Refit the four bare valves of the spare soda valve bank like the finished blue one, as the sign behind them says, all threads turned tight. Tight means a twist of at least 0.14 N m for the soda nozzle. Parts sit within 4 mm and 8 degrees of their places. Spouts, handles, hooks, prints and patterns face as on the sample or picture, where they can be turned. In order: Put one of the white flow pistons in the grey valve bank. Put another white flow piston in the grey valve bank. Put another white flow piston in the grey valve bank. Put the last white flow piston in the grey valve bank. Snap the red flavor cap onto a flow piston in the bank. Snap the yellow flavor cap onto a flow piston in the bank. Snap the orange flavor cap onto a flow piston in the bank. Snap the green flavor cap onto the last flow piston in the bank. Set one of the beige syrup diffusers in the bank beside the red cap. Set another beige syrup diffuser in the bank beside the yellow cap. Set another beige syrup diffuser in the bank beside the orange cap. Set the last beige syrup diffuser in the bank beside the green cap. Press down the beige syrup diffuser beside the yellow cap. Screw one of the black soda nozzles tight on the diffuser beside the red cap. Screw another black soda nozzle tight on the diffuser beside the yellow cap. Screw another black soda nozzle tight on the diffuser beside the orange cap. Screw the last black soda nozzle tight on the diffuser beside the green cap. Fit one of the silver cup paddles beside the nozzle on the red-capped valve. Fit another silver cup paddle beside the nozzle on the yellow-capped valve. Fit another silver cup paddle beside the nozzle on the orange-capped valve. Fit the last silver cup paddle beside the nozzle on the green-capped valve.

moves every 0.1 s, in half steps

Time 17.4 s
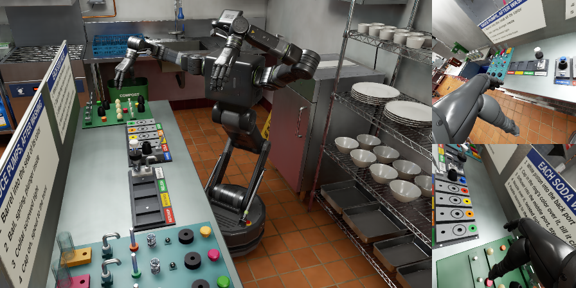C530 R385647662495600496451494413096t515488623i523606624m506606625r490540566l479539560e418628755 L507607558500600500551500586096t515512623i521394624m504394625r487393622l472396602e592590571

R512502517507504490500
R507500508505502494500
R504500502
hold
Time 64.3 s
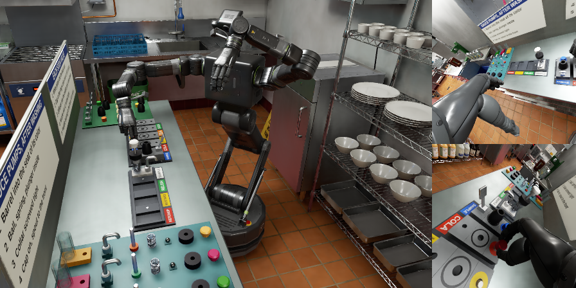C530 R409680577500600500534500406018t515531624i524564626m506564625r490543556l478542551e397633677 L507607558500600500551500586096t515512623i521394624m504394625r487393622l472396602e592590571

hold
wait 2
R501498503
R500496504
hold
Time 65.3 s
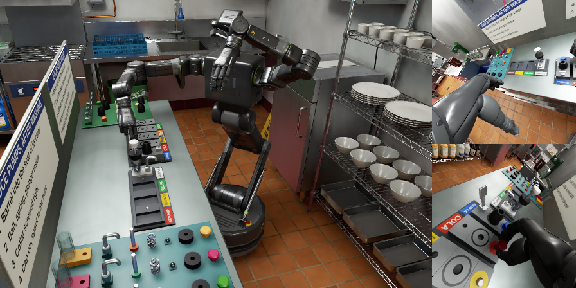C530 R409680577500600500534500406018t515531624i524564626m506564625r490543556l478542551e397633677 L507607558500600500551500586096t515512623i521394624m504394625r487393622l472396602e592590571

R501506503497500497500
R500512504498500495500
R498514504
R499514502
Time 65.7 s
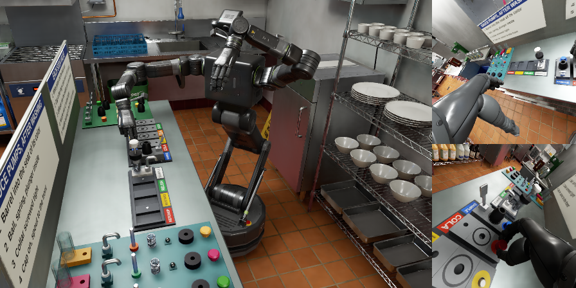C530 R408682578503600499534499406018t515531624i524564626m506564625r490543556l478542551e397635677 L507607558500600500551500586096t515512623i521394624m504394625r487393622l472396602e592590571

R502514501
R504512502
Rt503517495i498490497
hold
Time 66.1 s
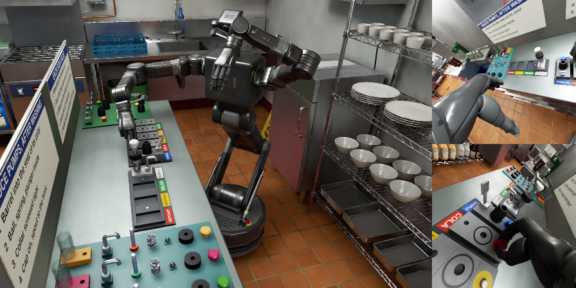C530 R408685577503600499534498406018t516532624i524565626m506564625r490543556l478542551e397636677 L507607558500600500551500586096t515512623i521394624m504394625r487393622l472396602e592590571

hold
hold
Rt501508498i499495499m500496499
Rt499500500i500499500m500500501
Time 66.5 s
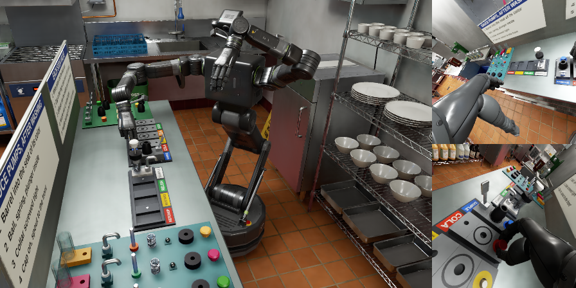C530 R408685577503600499534498406019t516531625i524565626m506564626r490543556l478542551e397636677 L507607558500600500551500586096t515512623i521394624m504394625r487393622l472396602e592590571

Rt500499500i500501500m500501500
Rt500499500i500502500m500502500
Rt500498500i500502500m500502500
Rt500497500i500502500m500503500
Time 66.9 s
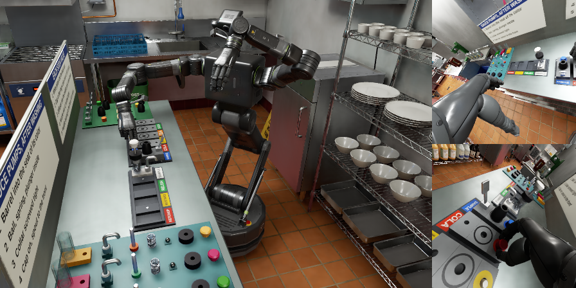C530 R408685578503600499534499406023t516529625i524568626m506567626r490543556l478542551e397636677 L507607558500600500551500586096t515512623i521394624m504394625r487393622l472396602e592590571

R502498501t500497500i500503500m500504500
Rm500502500
Rt500498500i500500499m500500499r500498504l501498502
Rr500499503l500499503
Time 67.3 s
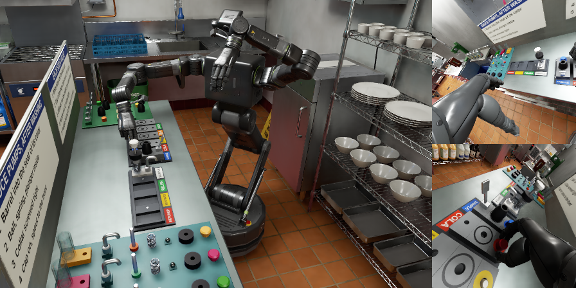C530 R408685578503600499534499406028t516526625i524569625m506569625r490542558l478541552e397636677 L507607558500600500551500586096t515512623i521394624m504394625r487393622l472396602e592590571

R502486501m500499500r500498506l500498505
R502468501r500499504
R503464488r500500504
R509476465500500504500t499500500r500500502l501500502e510484458
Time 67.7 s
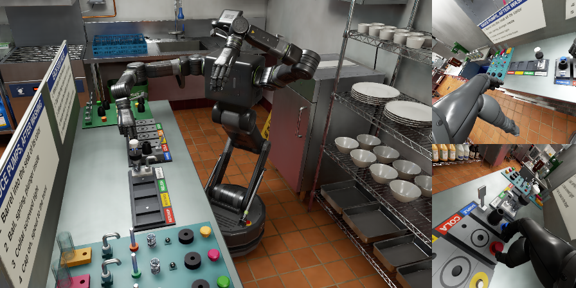C530 R409680576503600499534499406028t516525625i524569625m506568626r490541563l478539557e397634676 L507607558500600500551500586096t515512623i521394624m504394625r487393622l472396602e592590571

R512500459502500505500r500500502e513490451
R507522475r500500502l500500502
R502532495r500500502l500500502
R500542504r500499501
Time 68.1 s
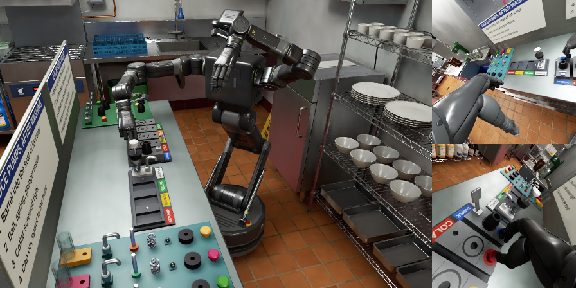C530 R410681571500600500534500406029t514524624i524569625m506568626r490541566l478539559e399633670 L508606558500600500551500586096t515512623i521394624m504394625r487393622l472396602e592590571

R499544506t500501500
R498544504t501501500
hold
hold
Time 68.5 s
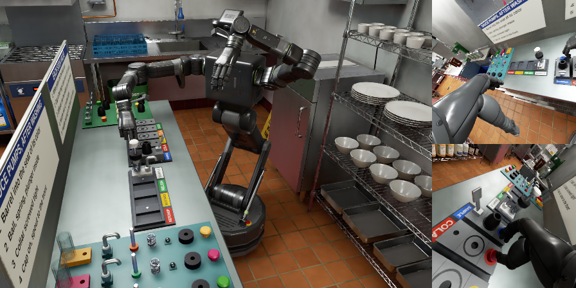C530 R410681571500600500533500406029t514524624i524569625m506568626r490540566l478539559e399633669 L508606559500600500551500586096t515512623i521394624m504394625r487393622l472396602e592590571

R498518504t502501501
R498494505
R497480512t502501501
R496468523t501496501i500503501m500503500
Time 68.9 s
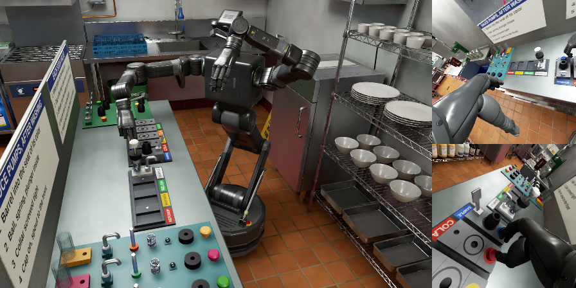C530 R409679572500600501534501406028t516526625i524569625m506569626r490540566l478539559e399633670 L507607557501600500551500586096t515512623i521394624m504394625r487393622l472396602e592590571

R494470548499500497500t500496500i500503500m500504500
R489476572500500496500
R485484592501500494500i500501500e481492586
R480488601t499499500
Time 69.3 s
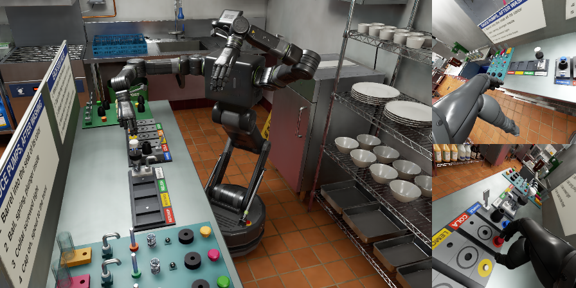C530 R407675587503600501534500406035t516522625i524572625m506572626r490540566l478539559e396631683 L507607558500600500551500586096t515512623i521394624m504394625r487393622l472396602e592590571

R480488607502500495500
R480488607502500495500
R481492610502500495500
R482494608502500495500
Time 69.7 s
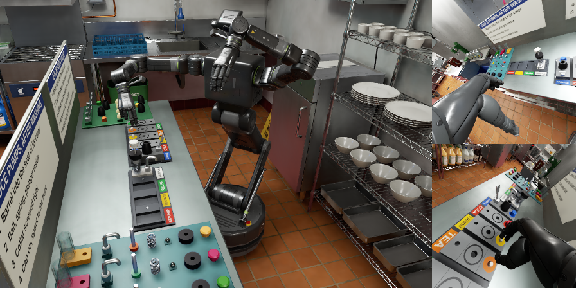C530 R403673607506600502533500406036t515521625i524572626m506572626r490540566l478539559e395631705 L507607558500600500551500586096t515512623i521394624m504394625r487393622l472396602e592590571

R481494610502500495500
R482494608502500495500
R481494610502500495500
R482496608
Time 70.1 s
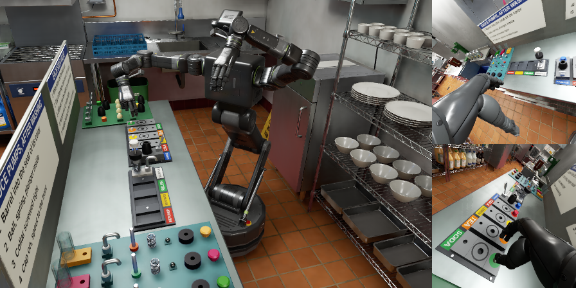C530 R398672633510599503533499406036t515521625i524572626m506572626r490540566l478539559e399630726 L507607558500600500551500586096t515512623i521394624m504394625r487393622l472396602e592590571

R482498608502498495500
R482498608502498495500
R480500607502500495500
R481502605504500495500e545494569
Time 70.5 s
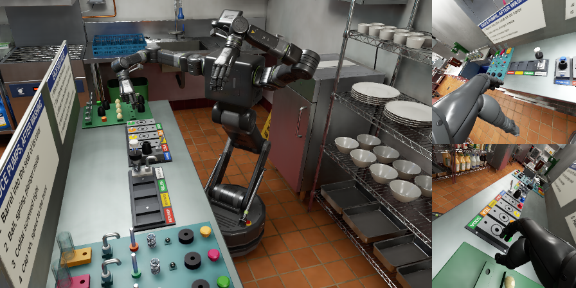C530 R394673656513599504534499406036t515521625i524572626m506572626r490540566l478539559e408627743 L507606558500600500551500586096t515512623i521394624m504394625r487393622l472396602e592590571

R480504607504500495500e545500560
R480504607502500495500
R481508605
R481510604502500496500
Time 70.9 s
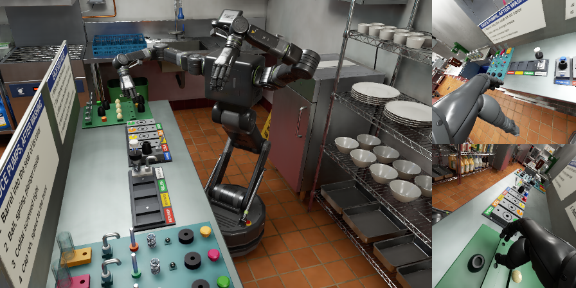C530 R389674679516599505533499406036t515521625i524572626m506572626r490540566l478539559e418627755 L507606558500600500551500586096t515512623i521394624m504394625r487393622l472396602e592590571

R481516605502500495500
R481522604502500495500
R483530591504500495500
R486536575503500497500
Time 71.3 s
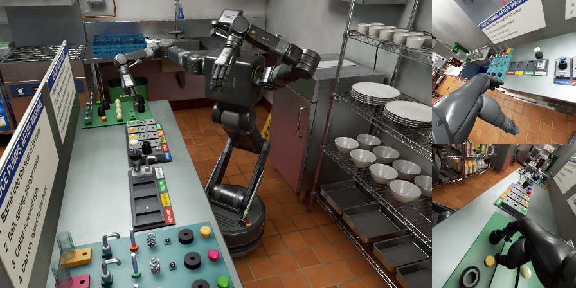C530 R386680700519598507533500406036t515521625i524572626m506572626r490540566l478539559e426626762 L507606559500600500551500586096t515512623i521394624m504394625r487393622l472396602e592590571

R491540549503500497500
R496538523502500496500
R498524504
hold
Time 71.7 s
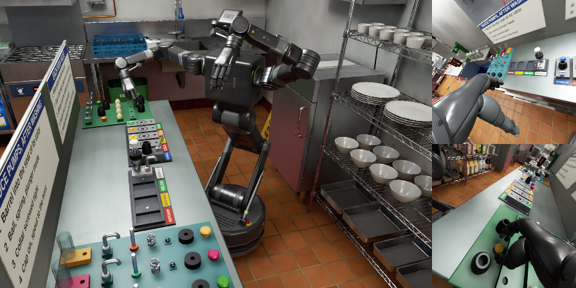C530 R385686705522597507533499406036t515521625i524572626m506572626r490540566l478539559e427626763 L507606559500600500551500586096t515512623i521394624m504394625r487393622l472396602e592590571

R501498498
hold
hold
hold
R500498496
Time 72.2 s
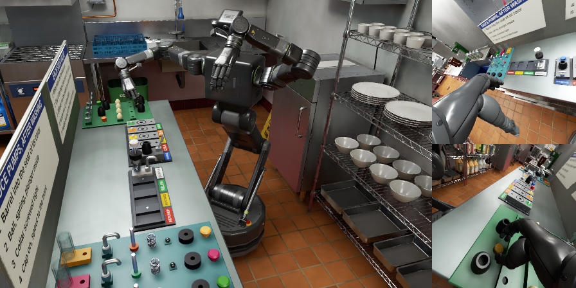C530 R385686705521597507533500406036t515521625i524572626m506572626r490540566l478539559e427626763 L507606559500600500551500586096t515512623i521394624m504394625r487393622l472396602e592590571

R499498493
hold
hold
hold
R503512499
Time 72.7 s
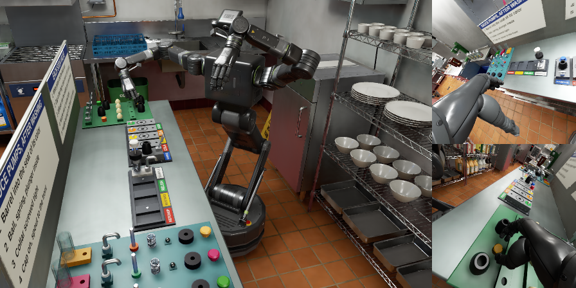C530 R384686705521597507533500406036t515521625i524572626m506572626r490540566l478539559e426626762 L507606559500600500551500586096t515512623i521394624m504394625r487393622l472396602e592590571

R502526501
R502530501
R501524498
hold
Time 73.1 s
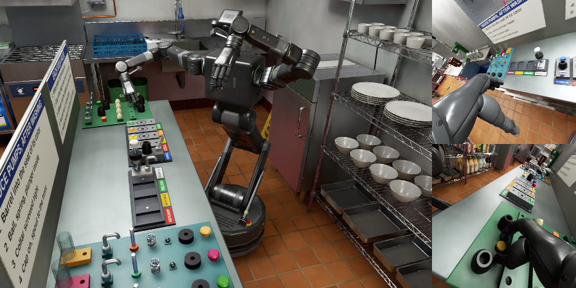C530 R385692705521597507533500406036t515521625i524572626m506572626r490540566l478539559e426626762 L507606559500600500551500586096t515512623i521394624m504394625r487393622l472396602e592590571

R502502496
hold
Rt500507500i500494500m500494500
Rt500512500i500488500m500488500
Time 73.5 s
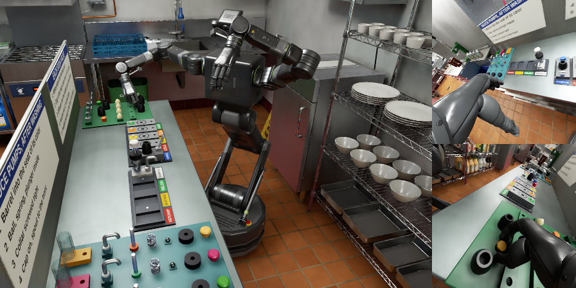C530 R385693705521597507533500406033t515523625i524571626m506571626r490540566l478539559e426627762 L507606559500600500551500586096t515512623i521394624m504394625r487393622l472396602e592590571

Rt500507500i500493500m500493500
Rt501507498i499497499m500497499l500500499
Rt501512496i499496498m500496497r500500497l500500498
Rt502518494i499492497m499493496l501500497
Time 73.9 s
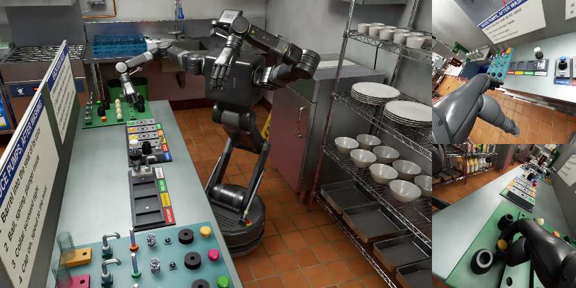C530 R385693705521597507533500406019t515531624i524565625m507564625r490540564l478539558e426627762 L507606559500600500551500586096t515512623i521394624m504394625r487393622l472396602e592590571

R501490498t502516495r500500497
R501476498i499491497r500500497l501501498
R501458498m500493498r500500497l501500498
R501440498r500500497l500500498e506502505
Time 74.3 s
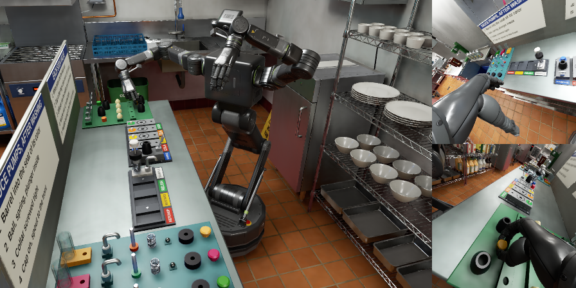C530 R385688705521597507533500406018t515531624i524564625m506564624r490540561l479540555e426626762 L507606559500600500551500586096t515512623i521394624m504394625r487393622l472396602e592590571

R503428488
R505424469i498492498r500501497l500500498
R510440443
R516464413l500501498
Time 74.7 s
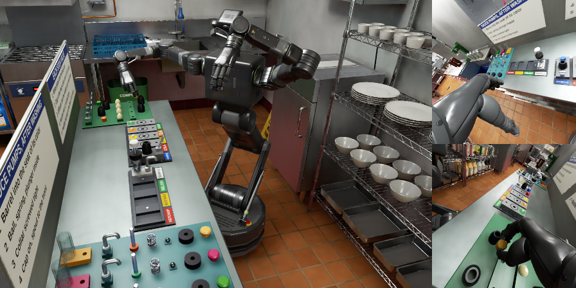C530 R386673697521598507533500406018t515531624i524564625m506564625r491541558l479540553e426626762 L507606559500600500551500586096t515512623i521394624m504394625r487393622l472396602e592590571

R518484392
R519492386t501515495r499501499l500501499
R519494386500500500500
R521496386
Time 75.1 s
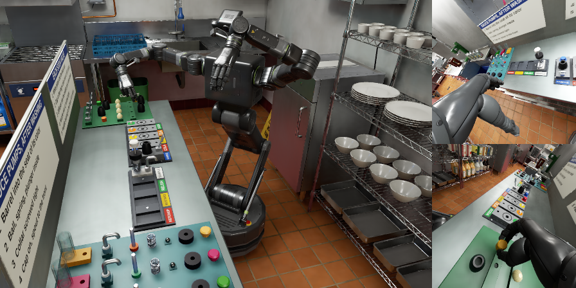C530 R390672674521597508533500406018t514531624i524564625m506564625r490541557l478541552e416626753 L507606558500600500551500586096t515512623i521394624m504394625r487393622l472396602e592590571

R520496388r500502499l500501499
R520498388500500500500
R519500390
R520500388
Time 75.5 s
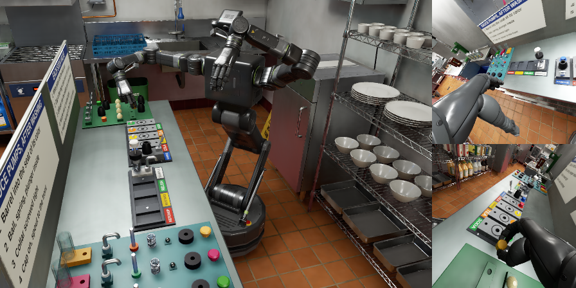C530 R394672650522597508534500406018t514531624i524564625m506564625r490543556l478542551e406628739 L507607558500600500551500586096t515512623i521394624m504394625r487393622l472396602e592590571

R519500390
R519500390
R520502388
R522504389e472504406
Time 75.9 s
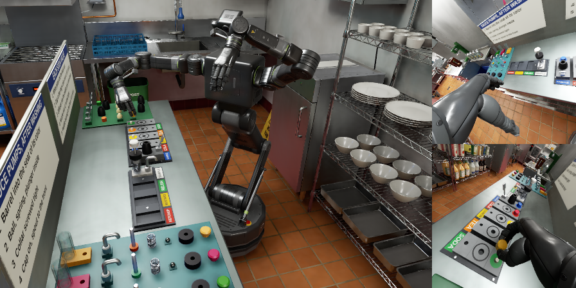C530 R397672630522597508534500406018t514531624i524564625m506564625r490543556l478542551e398631721 L507607558500600500551500586096t515512623i521394624m504394625r487393622l472396602e592590571

R521506391
R521506391
R521510395
R519512405499500502500
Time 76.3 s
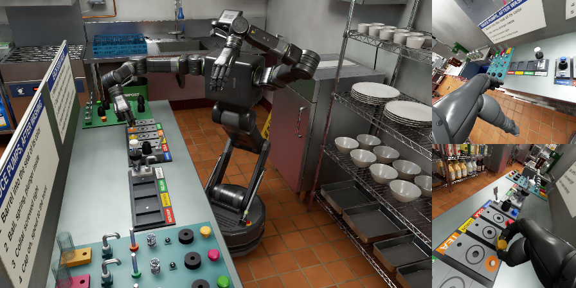C530 R401675604522597508534500406018t514531624i524564625m506564625r490543556l478542551e394632701 L507607558500600500551500586096t515512623i521394624m504394625r487393622l472396602e592590571

R514518425
R509526456
R506524481
R503512497
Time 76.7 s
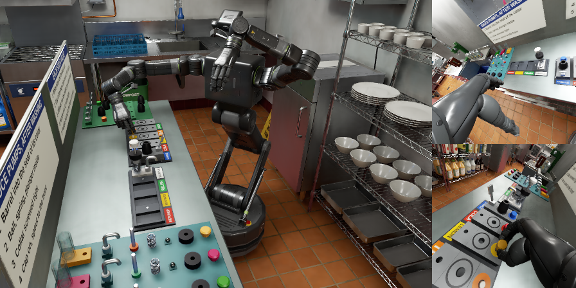C530 R403680595522597508534500406018t514531624i524564625m506564625r490543556l478542551e395634690 L507607558500600500551500586096t515512623i521394624m504394625r487393622l472396602e592590571

hold
hold
hold
hold
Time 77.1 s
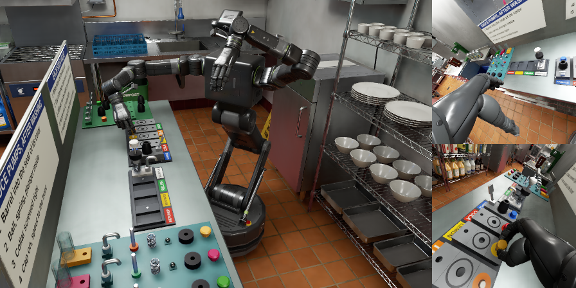C530 R403680596521597508534500406018t514531624i524564625m506564625r490543556l478542551e395635690 L507607558500600500551500586096t515512623i521394624m504394625r487393622l472396602e592590571

hold
R503496503
hold
hold
hold
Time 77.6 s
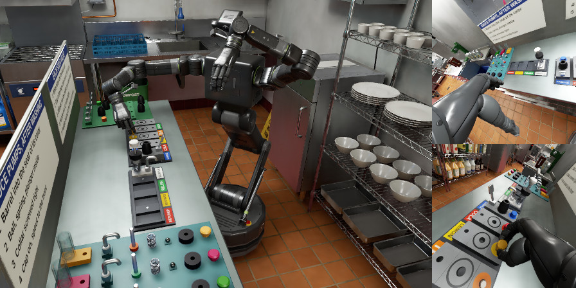C530 R403680596521597508534500406018t514531624i524564625m506564625r490543556l478542551e395635690 L507607558500600500551500586096t515512623i521394624m504394625r487393622l472396602e592590571

R502504501499500497500
R501510503498500495500
R503514503
R501514503
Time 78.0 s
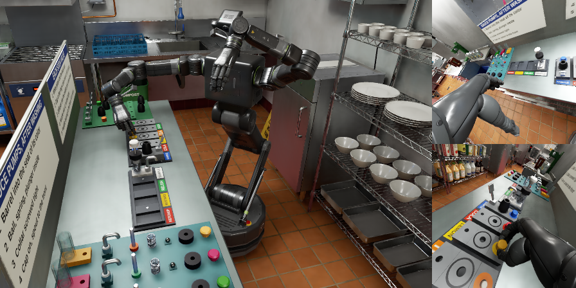C530 R403682596524597507534498406018t514531624i524564625m506564625r490543556l478542551e395636691 L507607558500600500551500586096t515512623i521394624m504394625r487393622l472396602e592590571

R504516502
R502514501e500498500
R502508501
hold
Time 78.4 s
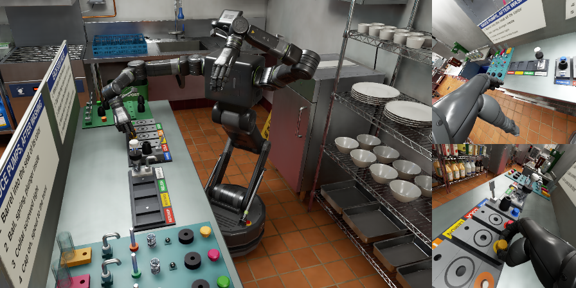C530 R403685596524597507534498406018t514531624i524564625m506564625r490543556l478542551e395636690 L507607558500600500551500586096t515512623i521394624m504394625r487393622l472396602e592590571

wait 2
Rt501507498i499495499m500497499
Rt499500500i500499500m500499500
Rt500499500i500501500m500501500
Rt500499500i500502500m500502500
Rt500499500i500503500m500503500
Rt500498500
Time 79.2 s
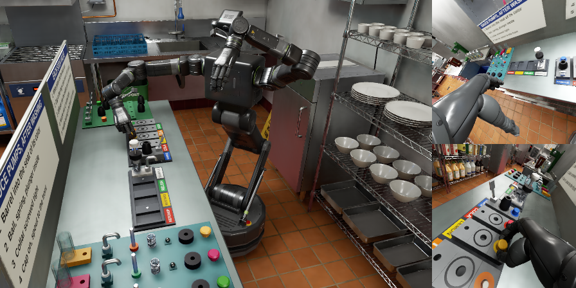C530 R403685596524597507534498406023t514529624i524567625m506566625r490543556l478542551e395636690 L507607558500600500551500586096t515512623i521394624m504394625r487393622l472396602e592590571

hold
Rt501498500m500501500r500498504l500498504
R504486502t501498500l500499503
R502468501r500498507l501498505
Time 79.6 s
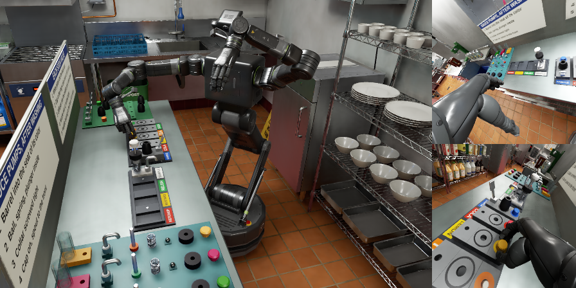C530 R403684596524597507534498406027t515526624i524568625m506568625r490541559l478541554e395636691 L507607558500600500551500586096t515512623i521394624m504394625r487393622l472396602e592590571

R508464488496500514500r500500504l500500503
R515478467491500540500r500500504l500500503
R519500463488500545500l500500502
R513518477490500526500r500500502
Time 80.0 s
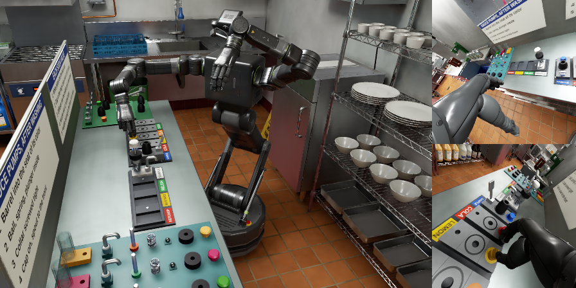C530 R404680591503600501534500406028t515525624i524568625m506568625r490541564l478540557e395632689 L507607558500600500551500586096t515512623i521394624m504394625r487393622l472396602e592590571

R504532495l501500501
R501540503t500504500r500499501l501500501
R499544502r500499501
Rt501506501l500499501
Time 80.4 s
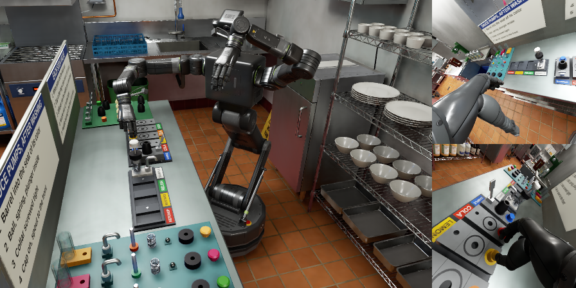C530 R405681590499600499533500406032t514521624i524568625m506568625r490540566l479540559e395633689 L508606559500600500551500586096t515512623i521394624m504394625r487393622l472396602e592590571

hold
Rt501507500
Rt501509500
R498530504
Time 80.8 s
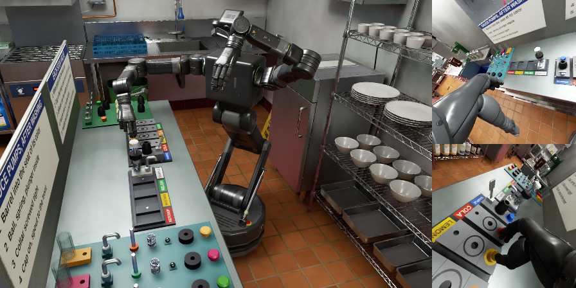C530 R405681590499600501533501406031t514522625i524568625m506568625r490540566l478539559e395632688 L508606559500600500551500586096t515512623i521394624m504394625r487393622l472396602e592590571

R498506504t501510499
R496488505497496497500t502510499
R492474507497494497500
R483470523496490498500t500495500i500504500m500504500e498488519
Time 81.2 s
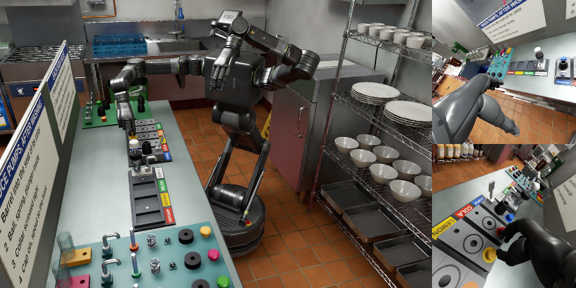C530 R403678590500600501536501407022t516531624i524568625m506568625r490540566l478539559e395632689 L507607558501600500551500586096t515512623i521394624m504394625r487393622l472396602e592590571

R472476542498484499500t499491500
R457484560498480499500
R443490571498478499500t500496500
R434492578500478500500
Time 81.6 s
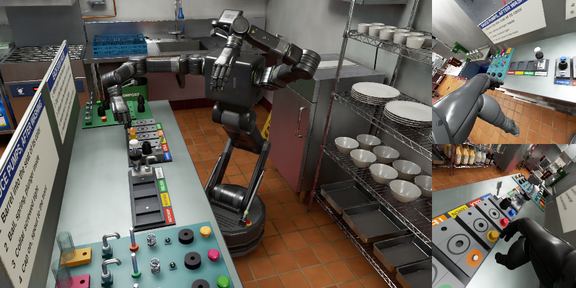C530 R393675603500600500549500413034t515522624i524572625m506572625r490540566l478539559e394631697 L507607558500600500551500586096t515512623i521394624m504394625r487393622l472396602e592590571

R433494579500480500500
R435498580500480500500
R435498580500478500500
R436500578500478500500e503494523
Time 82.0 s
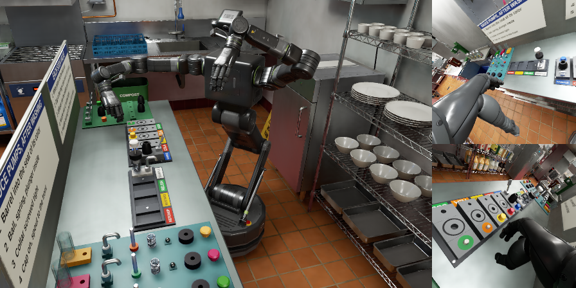C530 R379675620500600499562499422035t515522624i524572625m506572625r490540566l478539559e395632705 L507607558500600500551500586096t515512623i521394624m504394625r487393622l472396602e592590571

R436502578502478501500
R434504582502478501500
R435508580502478501500
R436510578500478500500
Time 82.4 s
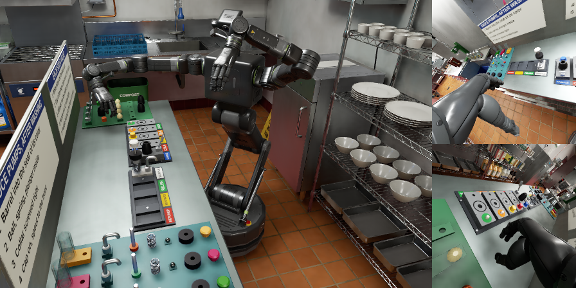C530 R364677637500600500574500432035t515522624i524572625m506572625r490540566l478539559e395632708 L507607558500600500551500586096t515512623i521394624m504394625r487393622l472396602e592590571

R436514578500478500500
R441518572502480501500
R447524564501480503500
R461530546501480503500
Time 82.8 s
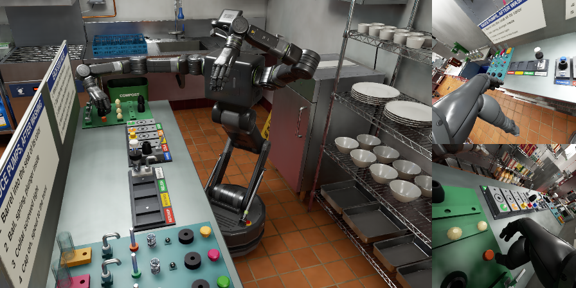C530 R352682652500600499583499444035t515522624i524572625m506572625r490540566l478539559e395633702 L507607558500600500551500586096t515512623i521394624m504394625r487393622l472396602e592590571

R481534527502484501500
R492528512502490501500
hold
hold
